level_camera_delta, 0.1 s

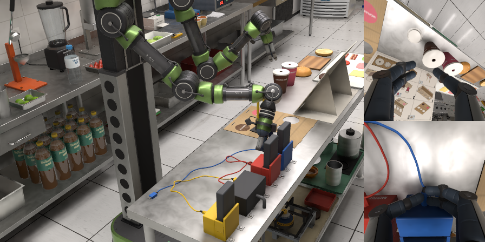R 268 929 1460, -2 100 1, 52 0 86, 2, tips 0 -9 127, 12 10 130, -12 10 131. L 411 744 2056, 31 95 4, 12 -9 99, 33, tips 0 26 145, 12 -25 146, -12 -24 147. Base. Camera 965, -3 47 88, 100 7 0

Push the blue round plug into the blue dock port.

R499497500500500500505t500497500i500503500m500503500 L473504451503521502495t500498500i500502500m500503500
